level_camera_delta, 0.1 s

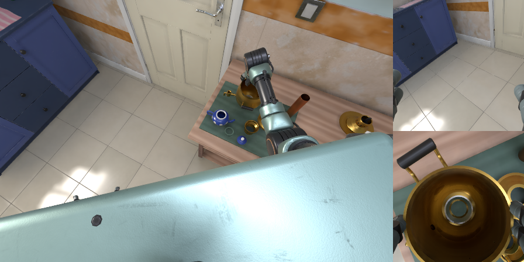R 272 676 529, 27 93 23, 65 0 -76, 116, tips 0 -68 146, 12 65 147, -12 65 147. L -409 763 50, -40 42 82, 91 30 29, 126, tips 0 75 145, 12 -74 147, -12 -74 147. Base. Camera 866, 0 91 41, 100 0 0

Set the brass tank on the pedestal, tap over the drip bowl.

R502455486500483500485t500530503i500475503m500475503 L500500499500500500500 B500500500
